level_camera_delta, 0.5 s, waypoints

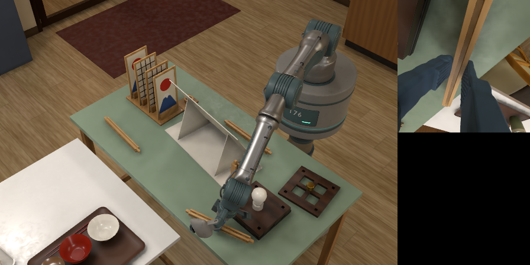R 54 1426 930, -23 96 13, -49 0 -87, 19. Base. Camera 1467, 0 71 70, 100 1 0

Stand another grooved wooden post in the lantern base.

R507442474513450513491 B500500500
